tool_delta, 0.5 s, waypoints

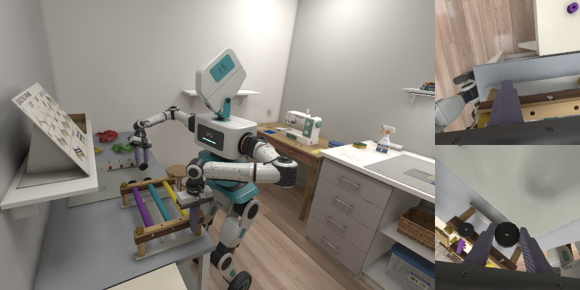R -402 594 1164, 23 75 -62, 57 42 71, 46. L -51 611 691, 0 100 0, -86 0 -51, 0. Base. Camera 709, 2 35 94, 100 -7 0

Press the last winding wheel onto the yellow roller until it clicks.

R399520572493481554491 L500500500500500500501 B500500500
